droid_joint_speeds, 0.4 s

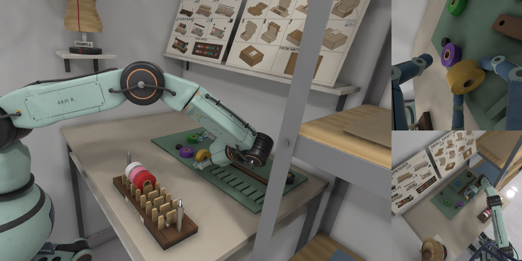R joints 35 56 58 53 101 42, 510 -159 53, 2 89 -46, 0 -46 -89, 75, tips 0 -47 146, 37 25 146, -37 25 146. Torso joints 163. Base. Camera -11 -727 450, 60 71 -37, 78 -62 8

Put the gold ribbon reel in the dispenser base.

[-0.03, -0.14, 0.14, -0.11, -0.16, -0.02, 0.43, 0.000, 0.000, 0.000, 0.005, -0.005, 0.000, -0.005, -0.008, 0.000, 0.000, 0.000, 0.000, 0.000]
